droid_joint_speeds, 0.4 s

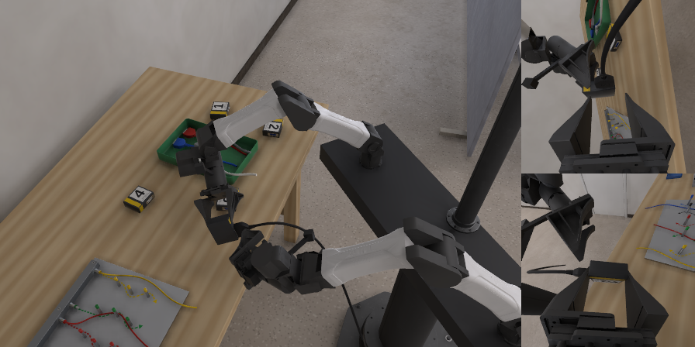R joints -9 54 59 66 31 110, 579 -216 147, 14 85 -51, 90 -32 -28, 60. L joints 31 51 74 -6 56 77, 525 -132 136, 33 -86 -40, -22 34 -91, 58. Camera 724 499 1096, -24 -64 -73, -92 39 -4

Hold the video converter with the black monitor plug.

[0.00, 0.07, -0.01, -0.03, -0.06, 0.01, 0.34, 0.02, 0.02, -0.03, 0.00, 0.02, -0.01, 0.23]
